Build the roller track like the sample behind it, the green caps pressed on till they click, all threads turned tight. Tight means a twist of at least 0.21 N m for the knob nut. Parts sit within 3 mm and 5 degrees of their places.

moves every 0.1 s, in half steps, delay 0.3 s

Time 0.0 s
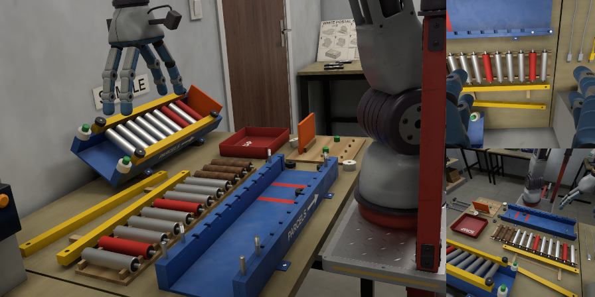C518 R464533441500600500453500412126t518426647i518574647m482574647r482426647e556455456

hold
R511502506
R527502517
R553502536500500503500t500504500i500496500m500496500r500504500
R576504552502500504500t500507500i500493500m500493500r500507500
R591504562t500510500i500490500m500490500r500510500
R596506566503500503500t500510500i500490500m500490500r500510500
R598506567503500503500t500509500i500490500m500490500r500510500
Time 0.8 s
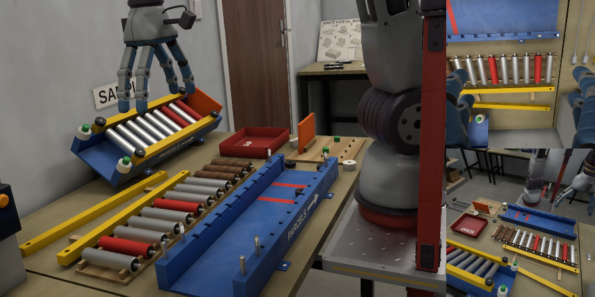C518 R473534447499600500453500412123t518430647i518570647m482570647r482431647e566453458

R598506567503500503500t500506500i500490500m500490500r500510500
R598506567503500503500t500505500i500489500m500489500r500511500
R598506567503500503500t500505500i500489500m500489500r500511500
R596506566503500503500t500507500i500489500m500489500r500511500
R596506566503500503500t500508500i500489500m500489500r500511500
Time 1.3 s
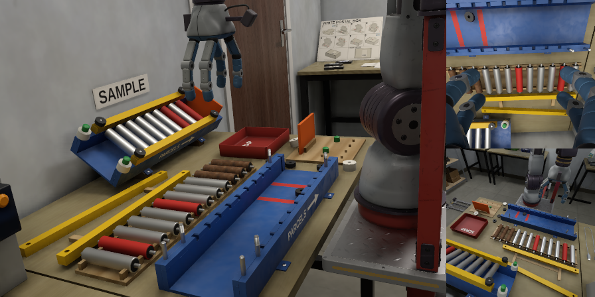C518 R498536464496600502453500412094t518443647i518554647m482554647r482446647e593453459

R596506566503500503500t500508500i500489500m500489500r500511500
R593506563503502503500t500508500i500489500m500489500r500511500
R578504553t500508500i500488500m500488500r500512500
R556502538502500501500t500508500i500489500m500489500r500511500
R531502523t500509500i500495500m500494500r500505500
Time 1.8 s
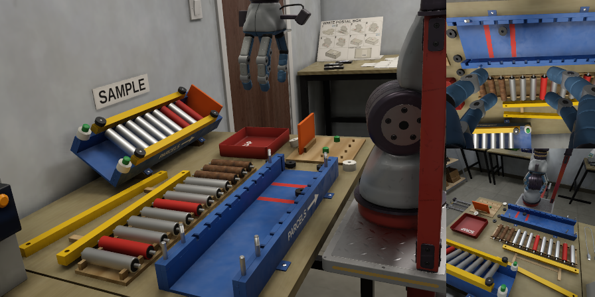C518 R523537480492600503453499412066t518455647i518537647m482537647r482463647e616459447

R514500509t500510500i500496500m500496500r500504500
Rt500511500
Rt500504499i500492498m500492498r500508498
Rt500501500i500499500m500499500r500501500
R499504502t500502500i500499500m500500499r500501500
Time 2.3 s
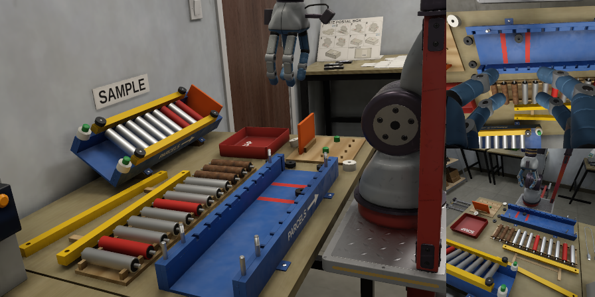C518 R531538486491600504453499412042t518469647i518527647m482527647r482473647e619461439

R499512502i500503500m500503500r500497500e499510502
R500522500i500502500m500502500e500524500
R500532500e503538500
R500542500e502544501
R500552500e500546500
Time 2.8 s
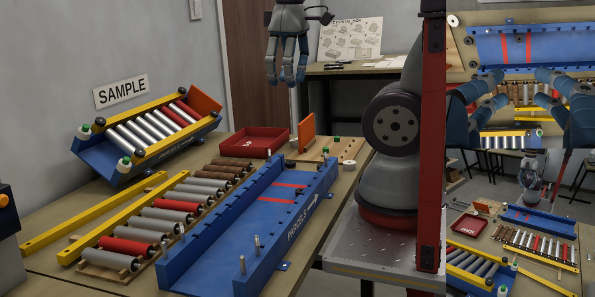C518 R531540486492600504453500412036t518473647i518526646m482526646r482474646e618463439

R500554500e500546500
R500552500e500546500
R500546500e502546501
R501544498e503546500
R500544500e503544500
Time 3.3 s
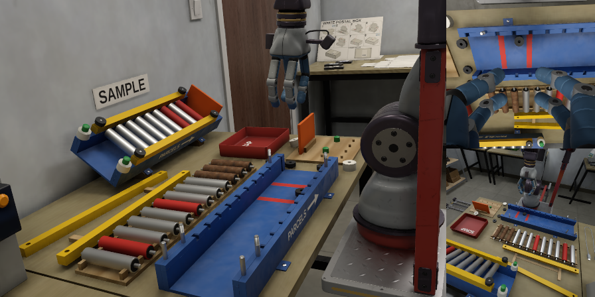C518 R531553486492600504453499412037t518473647i518526647m482526646r482473646e618475439

R500546500e500544500
R500546500e500544500
R501544498e503544500
R500544500e503542500
R502544501e500542500
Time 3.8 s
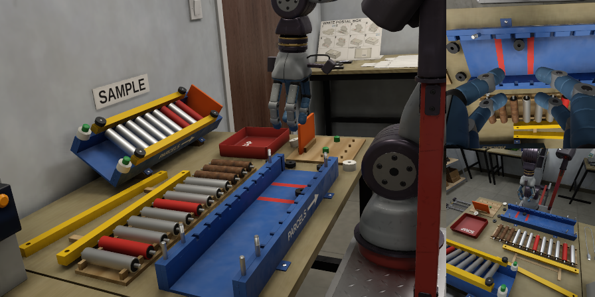C518 R531564486492600504453499412037t518473647i518526647m482526646r482473646e618486439

R502544501e500542500
R501542498e503542500
R500544500e502540501
R500542500e502540501
R500542500e500540500
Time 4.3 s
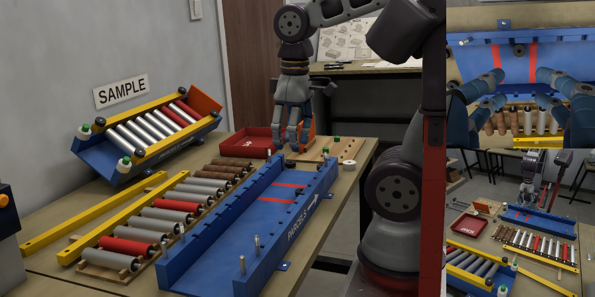C518 R531576486492600504453500412037t518473647i518526647m482526646r482473646e619497439

R500542500e502540501
R500542500e499540502
R499536502e500540500
R499526502e500534500
R497514500
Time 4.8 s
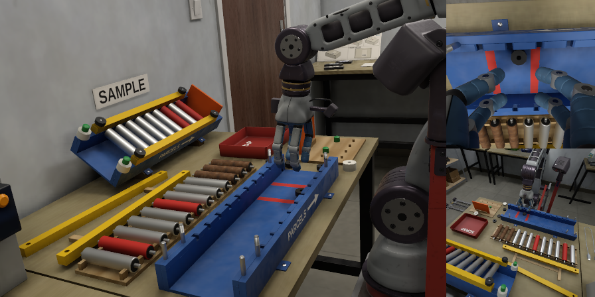C518 R531587486492600504453500412037t518473647i518526647m482526646r482473646e618507439

hold
hold
hold
hold
E502499
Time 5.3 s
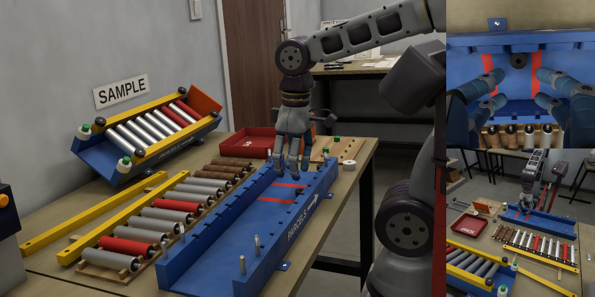C518 R531590486492600504453499412037t518473647i518526647m482526646r482473646e618511439

E518489
E543473
E564460
E566459
E547471
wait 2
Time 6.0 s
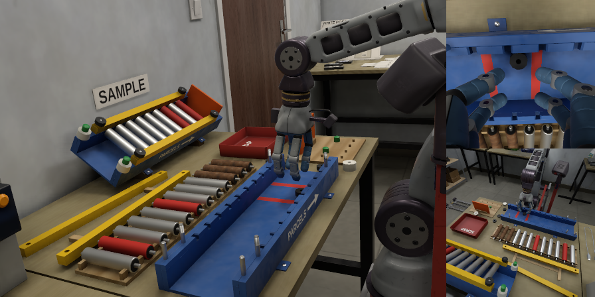C518 R531590486492600504453499412037t518473647i518526647m482526646r482473646e618511439

hold
hold
hold
hold
R501524502
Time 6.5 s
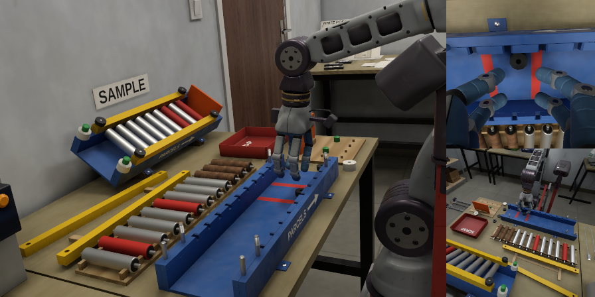C518 R531590486492600504453499412037t518473647i518526647m482526646r482473646e618511439

R504544502502500499500
R504550502
R503540501
R500534500
R500526500t500502500i500498500m500499500r500501500
R500518500t500506500i500495500m500496500r500504500
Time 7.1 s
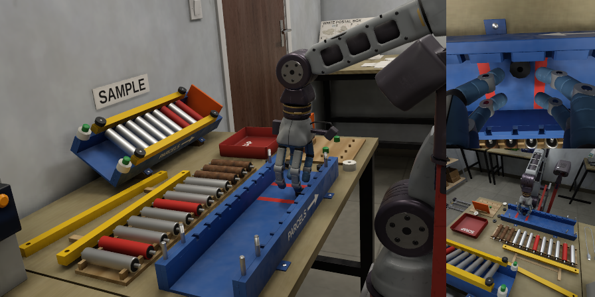C518 R531599486492600505453500412037t518473647i518526647m482526646r482473646e616511440

R500510500
Rt500506500i500495500m500496500r500504500
Ri500495500m500496500r500504500
Rt500501499i500499500m500496500r500504500
Rt500502499i500498499m500499500r500501500
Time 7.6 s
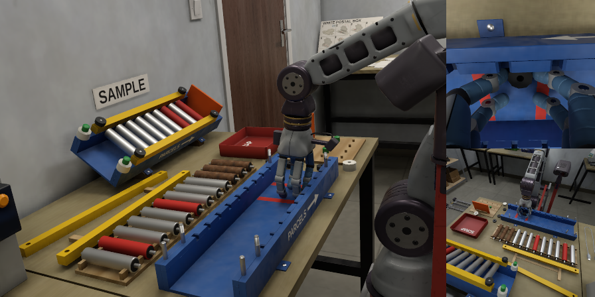C518 R531603486492600505453500412027t518479647i518523647m482523646r482477646e615510441

R500500500t500512496i500485495m500487496r500512496
R500484500t500520493i500473489m500477490r500523490
R501464502t500522490i500469486m500474487r500526487
R503442512t500518493i500474489m500487494r500513494
R506434527t500515495i500478492m500495499r500505499
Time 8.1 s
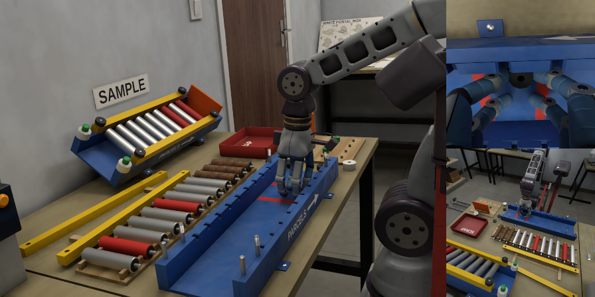C518 R531602486492600505453500412023t518482646i518521646m482509643r482490643e616510441

R511450555t500512496i500482494m500500501r500500501
R516478581t500509497i500486496m500503502r500497502
R522506596t500507497i500489497m500505502r500495502
R521524599t500506498i500491498m500507502r500493502
R519536593t500505498i500493498m500507502r500493502
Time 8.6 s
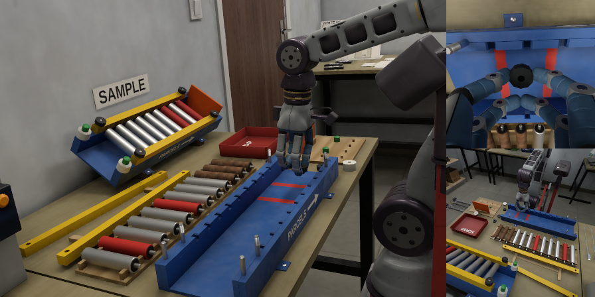C518 R533590496492600504453500412023t518482647i518521646m482507642r482493642e612510436

R518540584t500504499i500494499m500506502r500494502
R515534565
R510524544t500506498i500490497m500499500r500501500
R505512521t500507498
Ri500491497
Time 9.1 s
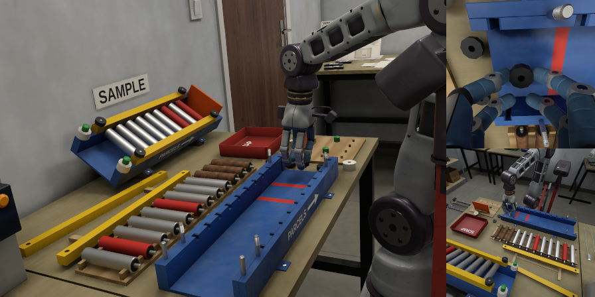C518 R538598518492600504453499412024t518481647i518522647m482515645r482484645e596506442

Rt500506498
Ri500492498m500501500r500499500
Rt500504499i500494499m500502501r500498501
R501508502m500503501r500497501
R502514503
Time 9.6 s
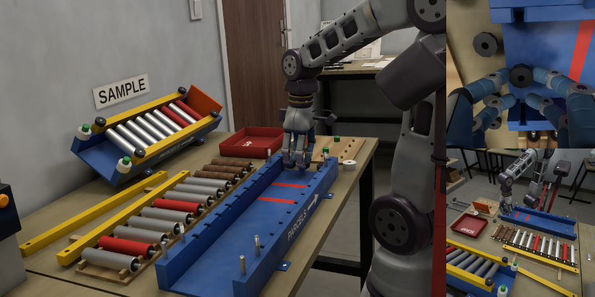C518 R539599521492600504453500412024t518481647i518521647m482514645r482486645e594506444

R501518502t500504499i500495498m500502500
R500514500t500503499m500502500r500498500
R500510500
R500506500i500496499r500499500
R500504500t500501500i500499500m500499500r500501500
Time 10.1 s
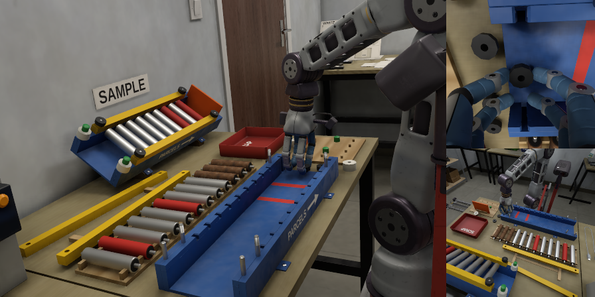C518 R539602521492600504453500412025t518481647i518522647m482517646r482483646e593506445

R500502500498500501500t500499500i500501500m500499500r500501500
Rm500501500r500500501
Rt500499500i500501500r500499500
Rt500499500i500502500m500502500r500498500
Rt500497500i500504501m500503500r500496500
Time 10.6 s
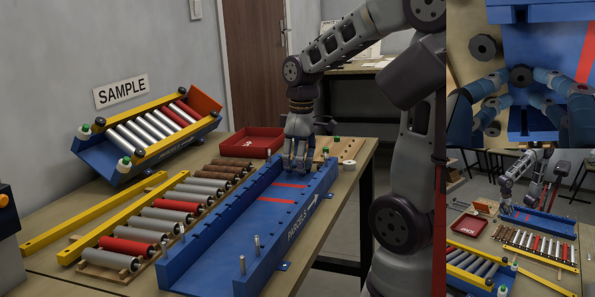C518 R539603521492600504453499412027t518480647i518522647m482517646r482482646e593505445

Rt500493499i500508500m500507500r500493500
Rt500495499i500508500
Ri500508500m500505501
Rr500498501
Rr500498501
Rm500501500
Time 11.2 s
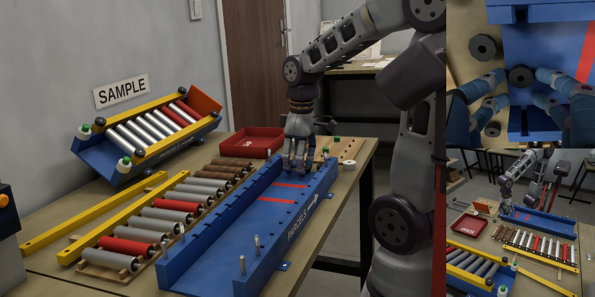C518 R539603521491600504453499412039t518473647i518529647m482524646r482476646e593505445

Ri500501500
Ri500499500
R500498500
R500482500
R503464501501504502500i500498500
R518452502501520502500i500497500
R535448505502540503500t500499500i500497500m500501500r500499500
R552456506505562504500
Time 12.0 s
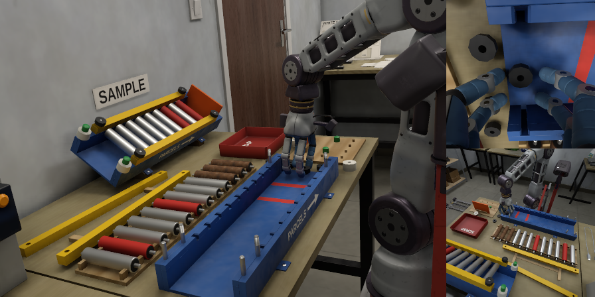C518 R539601521491600504453499412041t518473647i518531647m482526647r482474647e594506444

R563468508505576504500
R569478509507582503500
R569484509507582503500
R569492509508582502500
R569498509507582500500
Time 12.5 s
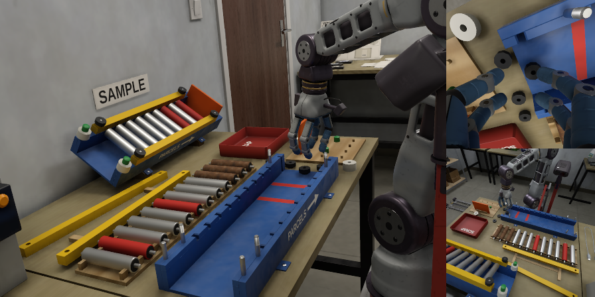C518 R551590523492599511418500443039t518472647i518528647m482527647r482473647e597508432

R567504510509580499500
R562512509508574497500
R545520506506554498500
R527524504503534498500
R511516502502516499500
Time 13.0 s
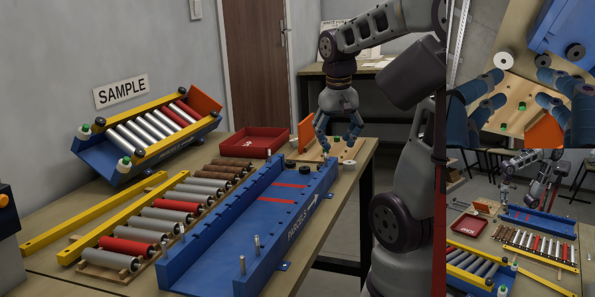C518 R568589525502598521401500511039t518472647i518528647m482527647r482473647e596510424

hold
R500502500
hold
R500502500
R498514501
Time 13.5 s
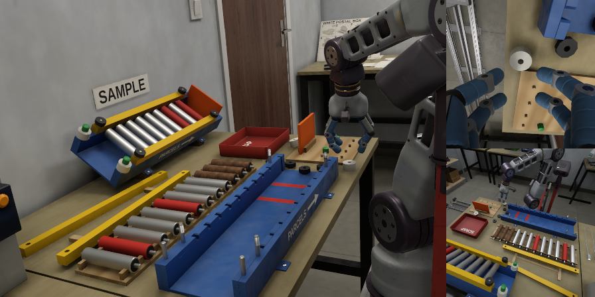C518 R573593526508597522405500532039t518472647i518528647m482527647r482473647e595510424

R498528501
R498538501
R498536501
R500534500
R500526500t500502500i500498500m500498500r500502500
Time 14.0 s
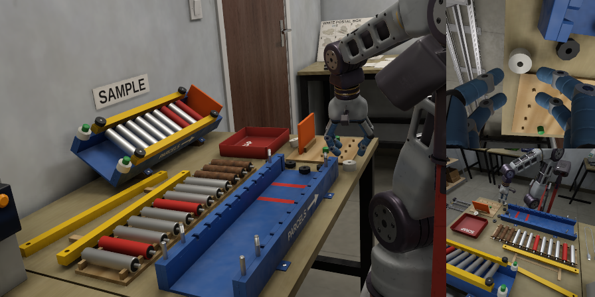C518 R573597526508597522405501532039t518472647i518528647m482527647r482473647e594510426

R500518500t500505500i500495500m500495500r500505500
R500510500r500505500
Rt500505500i500495500m500495500r500505500
Rt500505499i500493498m500493498r500508498
Rt500514495i500479492m500480492r500521492
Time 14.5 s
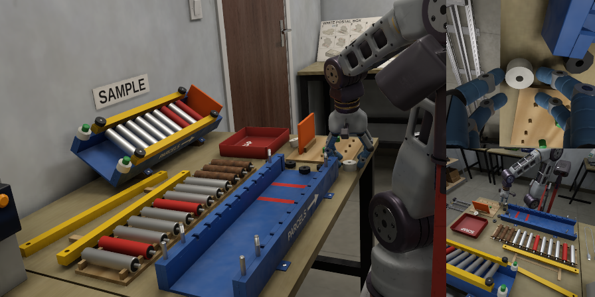C518 R573603526508597522405501532033t518476647i518525647m482524647r482476647e594509428

Rt500522490i500467485m500470486r500530485
R500498500t500517493i500476490m500483492r500517492
R499480498t500509497i500487496m500502502r500498502
R497456495t500503499i500495499m500510504r500490504
R492428484t500502499i500496499m500511504r500489504
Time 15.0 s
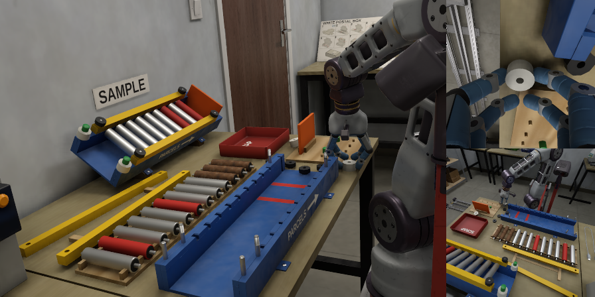C518 R573604526508597522405501532026t518479646i518521645m482506640r482495640e594509428

R482410469i500497499m500509503r500491503
R470408448i500496499
R460418430t500507498i500491498m500497499r500503499
R454434418t500510497i500486496m500491497r500509497
R450448411t500512496i500483494m500488495r500512495
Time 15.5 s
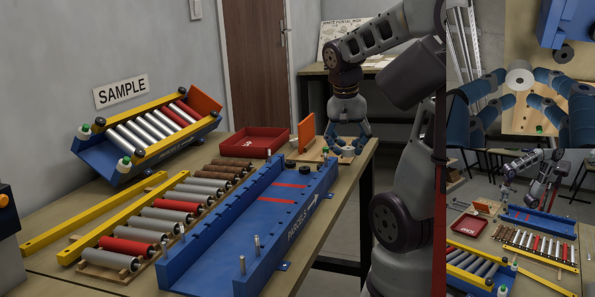C518 R570588522508597522405500532029t518477646i518523646m482517645r482484645e600512420

R448462412t500513496i500482494m500490496r500510496
R450470415t500515495i500479493m500492497r500508497
R450478415t500514496i500481494m500496499r500504499
R450482415t500511496i500484495m500499500r500501500
R450488415t500508498i500488497m500503502r500497502
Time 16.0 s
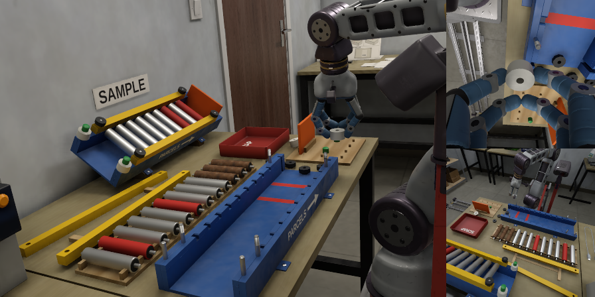C518 R558574501508597523405501532027t518479646i518522646m482507641r482494641e624518424

R449490414t500506499i500491498m500506503r500494503
R447494410t500504499i500494499m500508503r500492503
R444496405t500504499i500495499m500507502r500493502
R440498400t500503499i500496499m500506502r500494502
R440502396i500496499m500504501r500496501
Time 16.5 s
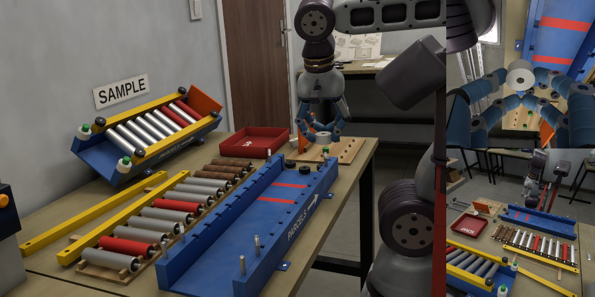C518 R546569480508597523405501532028t518478647i518522647m482511644r482490644e633516451

R438506394499500498500t500502499i500497499m500503501r500497501
R438508394i500496499
R438510394t500504499i500494499m500499500r500501500
R440512396t500506498i500491497m500495498r500505498
R440514396t500508498i500489497m500494498r500506498
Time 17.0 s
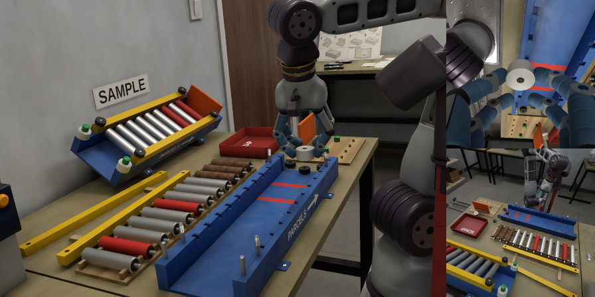C518 R531569455509597524405501532029t518478647i518523647m482518646r482483646e614509466

R438518397i500490497
R438520397t500507499i500491498m500499500r500501500
R440522396t500505498i500493498m500501500r500499500
R441524398t500504499i500494499m500503501r500497501
R444530403t500503499i500495499m500504501r500496501
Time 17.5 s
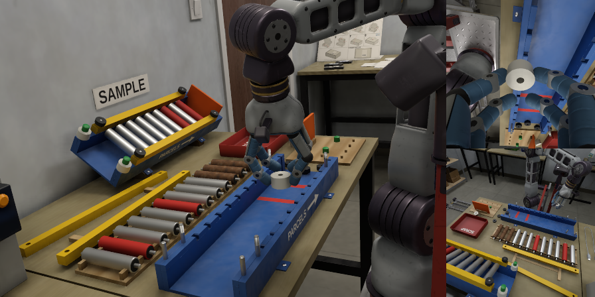C518 R516572429509597524405501532027t518479647i518522647m482513644r482488644e590505460

R447532410i500496499m500504501r500496501
R460530430t500503499i500496499m500503501r500496501
R474528455r500498501
R488518479t500504499i500494498m500499500r500501500
R496508493t500505499i500493498
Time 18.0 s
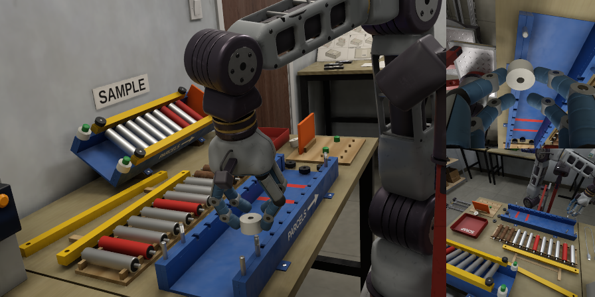C518 R502579404509597523405501532028t518478647i518523647m482517645r482484645e570506445

Rr500502499
hold
Rt500503499i500495499m500501500r500499500
R500502500i500496499r500498501
R502506499i500497499m500502501
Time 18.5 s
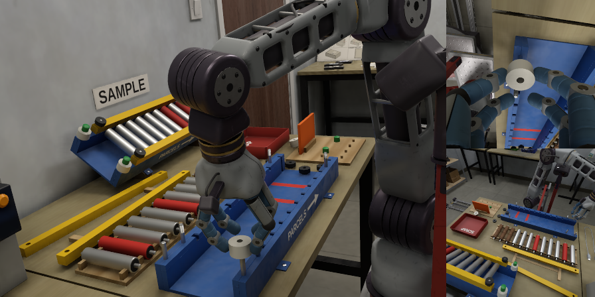C518 R499582400509597523405501532028t518478647i518522647m482516645r482485645e568507443

R502510499t500503499r500498501
R500512500i500496499r500499500
R500512500
R500512500
R500508500i500495499m500499499r500501500
R500504500t500503499i500494499
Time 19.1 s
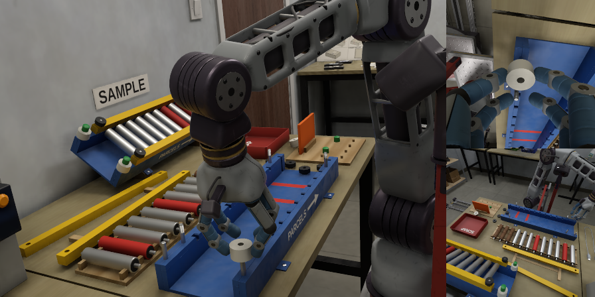C518 R499584400509597523405501532029t518478647i518523647m482518646r482482646e567507443

Rt500504499
Rm500499500r500501500
R500500500
R500508500t500503499i500495499m500500501
R500516500i500496499m500501500r500499500
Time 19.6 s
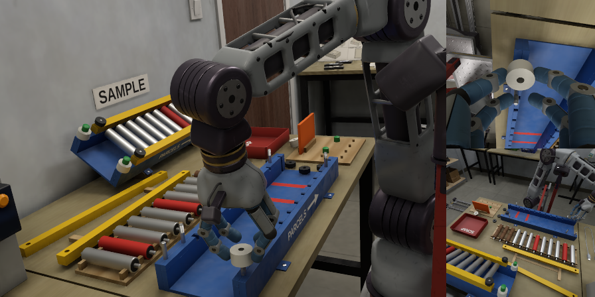C518 R500585400509597523405501532028t518478647i518523647m482517645r482483646e567507443

R500522500m500502500
R500522500t500502499i500497499r500498500
R500518500
R500512500r500499500
R500506500t500501500i500499500m500499500r500501500
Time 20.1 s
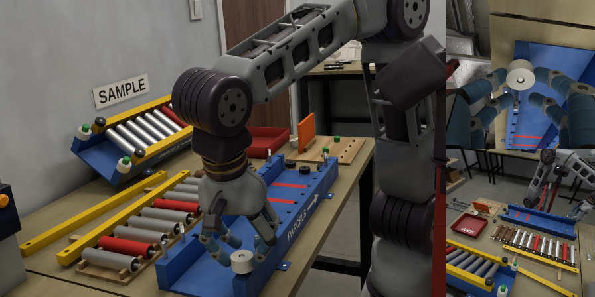C518 R500589400509597523405501532029t518478647i518523647m482518646r482483646e567507443

R500504500t500500501i500501500m500499500r500501500
Rt500499500m500501500r500499500
Ri500501500
Rt500499500i500501500m500502500r500498500
Rt500497500i500503500m500503500r500497500
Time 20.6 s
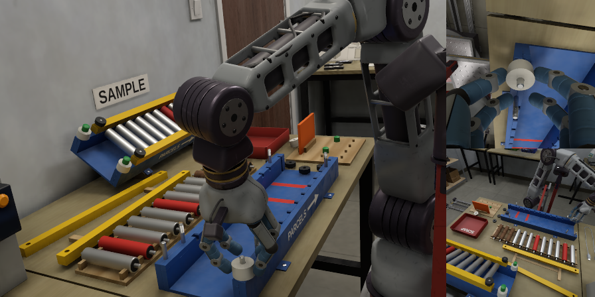C518 R500591400509597523405501532031t518477647i518524647m482518646r482482646e566507442

Rt500496500i500503500m500505500r500495500
Rt500498500i500502500r500494501
Rm500504501
Ri500499500
hold
Rm500501500r500499500
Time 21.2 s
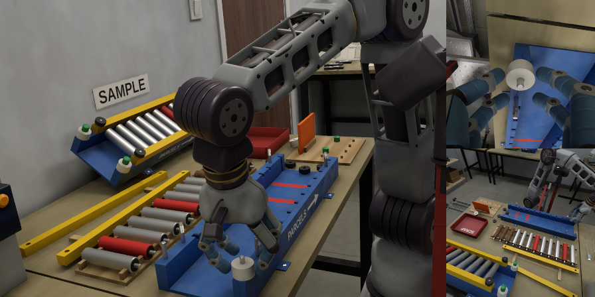C518 R500591400509597523405501532037t518474647i518527647m482525646r482475647e566507442

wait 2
R500482500
R498462501
R492450503498496501500
R480452509497488499500
R457462519492472496500
R435474529490458492500t500503500i500497500m500498500r500502500
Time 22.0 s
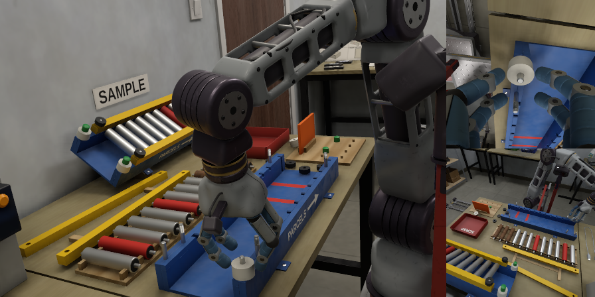C518 R499586400509597523405501532036t518474647i518526647m482526647r482474647e567507443

R423486535492450491500t500502499i500497499
R419492538492448491500t500508497i500488496m500490497r500511497
R416498537492446488500t500502500i500498500m500499500r500502500
R416500537492446488500t500501500i500498500m500498500r500503499
R418504536494446487500t500506499i500491498m500491498r500509498
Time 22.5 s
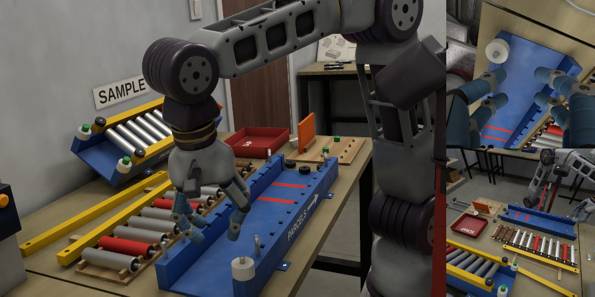C518 R485579406508598518400507501031t518476646i518524647m482524646r482476647e560508443

R419506538495446489500t500499501i500502501m500501501r500498501
R418512536497446488500t500498501i500504501
R418514536498446487500
R417518534500448486500
R420522535501448487500r500499500
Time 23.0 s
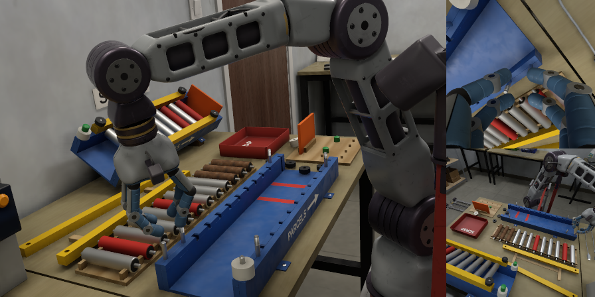C518 R465579416510598516412517455020t518481646i518517646m482518646r482482646e544514441

R421530534501448487500
R428538529502452489500
R447542521503466491500
R472536512502480496500
R489520505
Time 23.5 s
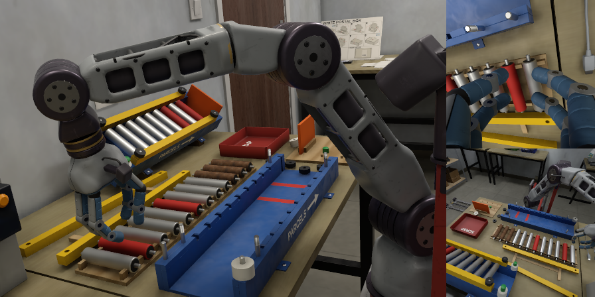C518 R444585425514597521444525421027t518478647i518522647m482522647r482478647e524526439

R498508501
hold
hold
R498512501
R498526501
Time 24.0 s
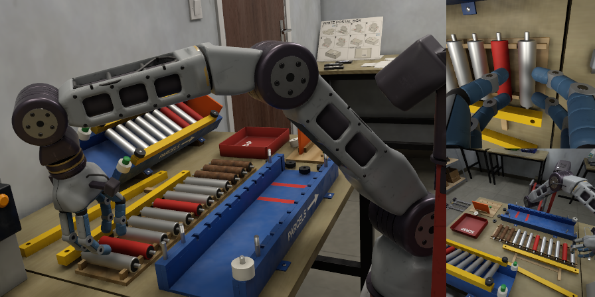C518 R439591427514596524455528415027t518478647i518522647m482522647r482478647e521528438

R498536501
R500536500
R500532500
R500526500t500502500i500498500m500498500r500502500
R500518500t500505500i500495500m500495500r500505500
